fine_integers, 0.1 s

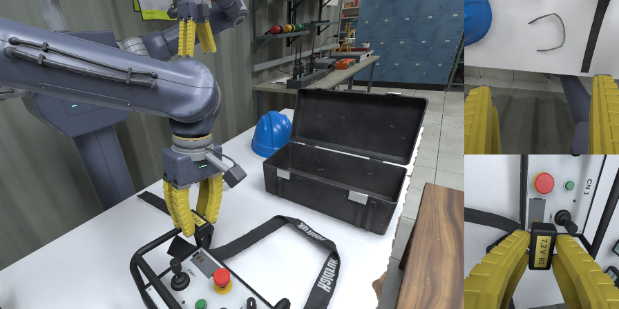R 684 -132 218, -3 -14 -99, -16 -98 14, 27. L 357 267 471, 0 0 -100, 17 -99 0, 110. Camera 965 -349 536, -56 69 -46, 80 60 -8
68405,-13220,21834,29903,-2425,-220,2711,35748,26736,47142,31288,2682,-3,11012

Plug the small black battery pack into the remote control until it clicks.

69037,-13515,18716,29908,-2358,-219,384,35772,26727,47129,31292,2680,-9,11020
